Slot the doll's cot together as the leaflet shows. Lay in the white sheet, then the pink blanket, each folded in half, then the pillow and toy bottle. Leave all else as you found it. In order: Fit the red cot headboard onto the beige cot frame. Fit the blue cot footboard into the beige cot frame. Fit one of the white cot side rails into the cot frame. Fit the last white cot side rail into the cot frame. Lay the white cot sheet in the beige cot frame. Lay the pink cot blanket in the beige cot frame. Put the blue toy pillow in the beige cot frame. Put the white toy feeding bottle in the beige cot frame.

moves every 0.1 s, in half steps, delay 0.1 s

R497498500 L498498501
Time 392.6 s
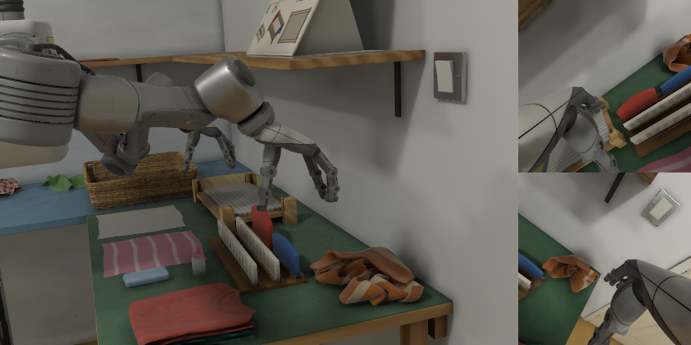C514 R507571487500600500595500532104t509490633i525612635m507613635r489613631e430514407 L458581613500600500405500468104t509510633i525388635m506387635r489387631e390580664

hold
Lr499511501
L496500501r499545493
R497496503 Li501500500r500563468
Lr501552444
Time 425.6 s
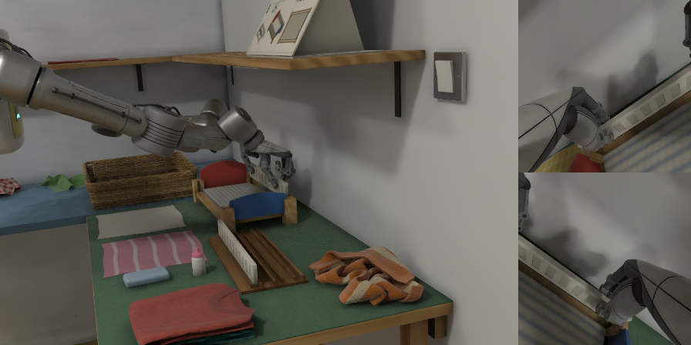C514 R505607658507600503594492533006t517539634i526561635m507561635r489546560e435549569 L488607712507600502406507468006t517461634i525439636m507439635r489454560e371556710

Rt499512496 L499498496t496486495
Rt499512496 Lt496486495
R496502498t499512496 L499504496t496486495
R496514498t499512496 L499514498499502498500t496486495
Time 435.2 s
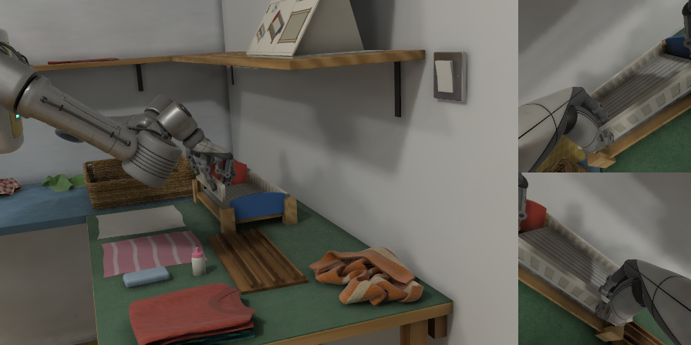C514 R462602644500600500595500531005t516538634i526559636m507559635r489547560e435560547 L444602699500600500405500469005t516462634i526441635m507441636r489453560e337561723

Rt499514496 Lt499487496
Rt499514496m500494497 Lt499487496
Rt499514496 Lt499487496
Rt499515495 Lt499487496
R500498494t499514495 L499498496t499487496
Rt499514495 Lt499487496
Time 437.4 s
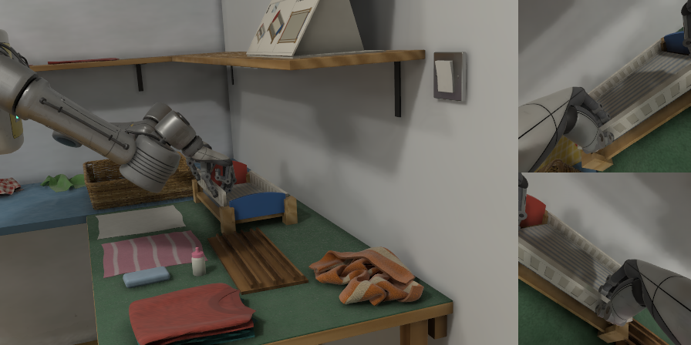C514 R462607644504600502595496531005t516538634i526559636m508559635r489547560e433563545 L444607698504600501405504470006t516462634i526441635m507441636r489453560e335564722

Rt499514496 Lt498487496
Rt499514495 Lt498487496
Rt499514495 L499498498t498487496
R500506497t499514495 L499508498t498487496
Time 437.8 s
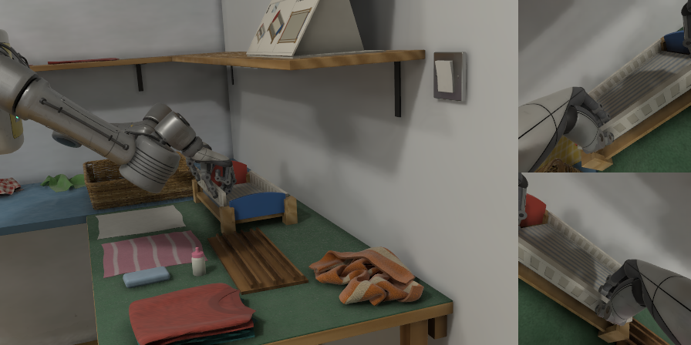C514 R462607644504600502595496531005t516538634i526559636m508559635r489547560e433563545 L444607698504600501405504470006t516462634i526441636m507441636r489453560e335564722

R497518497500500497500t499514496 L497520497500500497500t497487496
R497526497t499514496 L496528498t497487496
R497528497500500497500t499514496 L496528498500500497500t497487496
R499522498t499514495 L497522500t497487495
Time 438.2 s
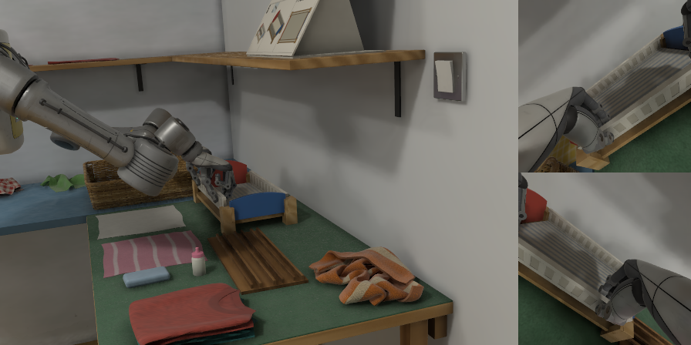C514 R462611644505600502595495531005t516538634i526559636m508559635r489547560e432564545 L444611698505600501405505470006t516462634i526441636m507441636r489453560e334566720

R497518497t499514495 L499518498t497487495
R497510497t499514495 L499510498t497487496
Rt499514496 Lt497487496
Rt499513496 Lt497487496i499506498
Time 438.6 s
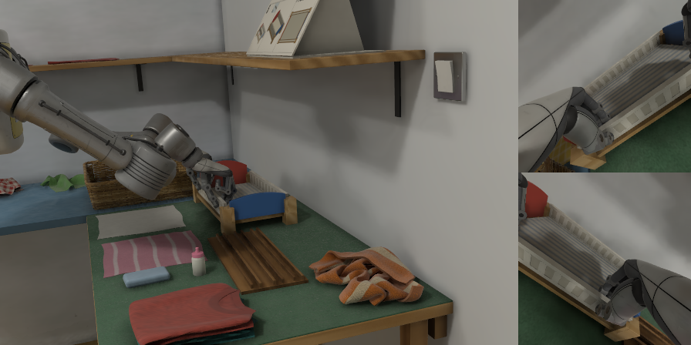C514 R462614644505600502595494531005t517538634i526559636m508560635r489547560e431566545 L444614698505600501405506469005t516462634i526441635m507441635r489453560e333568719

Rt499513495i498491496 Lt497487496
Rt499511496i498493497m499494497 Lt497489496i499505498m500505497
R499498498t499505499i499497499m500498499 L499498498t499495499i499502499m500502499
R499496498t500500501i500500501m500501500 L497496497t500501500i499500500m499500500
R499494498t500499500i500501500e505490503 L499494496i500499500m500499500
R499492498t500501500i500499500 L497492497t500501500
R496466498t500501500i500500499 L496466498t500501500i500499500m500499500
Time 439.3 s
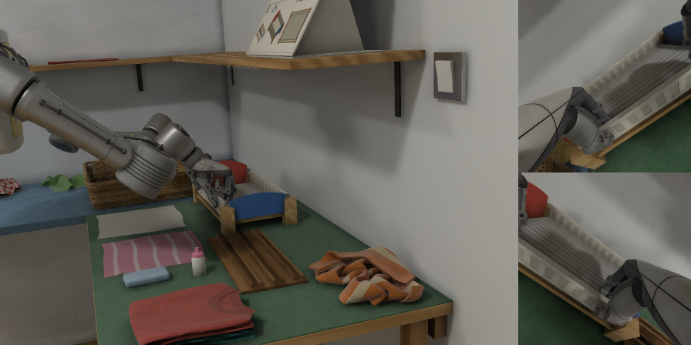C514 R462614644505600502595494531009t516536635i526561636m508561636r489547560e431566546 L444614698505600502405505469009t516464634i526439636m507439636r489453560e333568719

R487436498t500501500 L487434498e503470524
R455438500t500497499i500504499m500504500 L456436495t499504500i500496500m500496500e475468529
R416468504t500500499i499502499m500502499r500499503 L418468494t500501500i500497500m500497500r500502503e437478525
R392498509498500501500t500497500i499505500m500504500r500499505 L393498495498498501500t499503500i500495500m500495500r500501505e412488518
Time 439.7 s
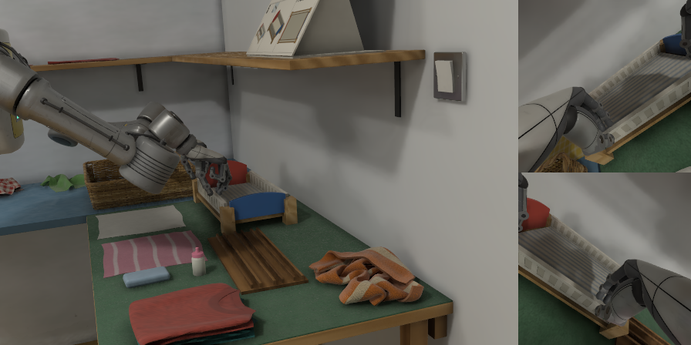C514 R456605644505600502595494531011t516536634i526563635m508563635r489547560e433563546 L438605698506600502405506469014t516466634i526437636m507436636r489453560e331564723

R387512510497498503500i500503500r500499506 L388512496498498504500t500501500i500498500m500498500r500501506
R389522509497498505500t499495500i500505500m499505500r500499506e467534529 L391522497497498505500t499504500i500496500m500496500r500501506
R390522508498498507500t500498500i500501500m499501500r500498505e464532529 L393524495498498507500t500502500i500499500m500499500r500501505
R392524506498498507500t499496500i500503500m499504500r500498504e460532530 L393526495498498507500t499504500i500496500m500496500r500502504
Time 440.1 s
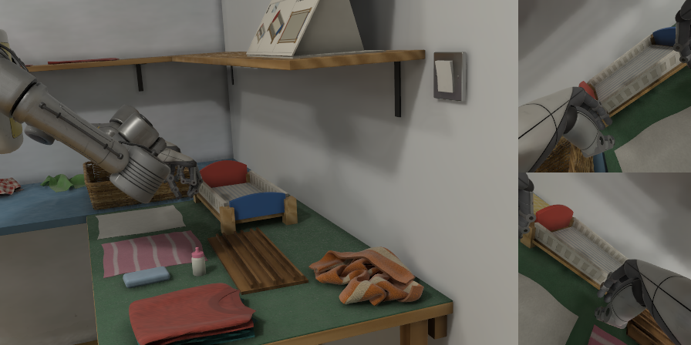C514 R437607646504600501595496532017t516533634i526567635m507567635r489546567e427570551 L419606698504600501405504468019t516468634i526433636m507433636r489455567e312561726

R396524508497498505500t499494500i500506500m500506500e458532531 L398524496498498507500t499507500i500493500m500493500
R427522505t498491500i500509500m500509500 L428522496t498509500i500490500m500490500
R467518502t498489500i500511500m500511500r500500501 L468518496t498510500i500490500m500490500
R496512498 L495512497t499506500
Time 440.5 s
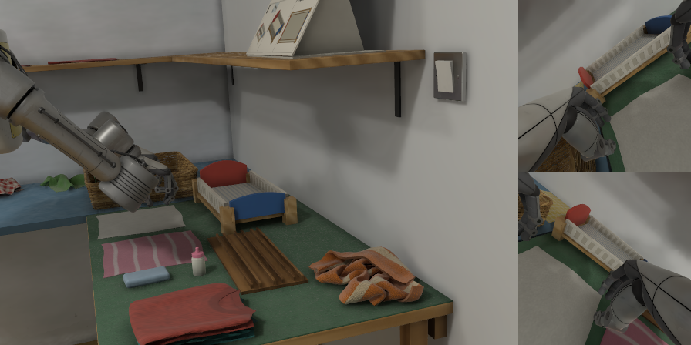C514 R416612648501600500594499533034t514525634i526575635m507575635r489544571e419576556 L399612697501600499406501467037t514477634i526424636m507424636r489457571e294557725

Rt499497500 Lt500502500
Lt500499500
R497498497
hold
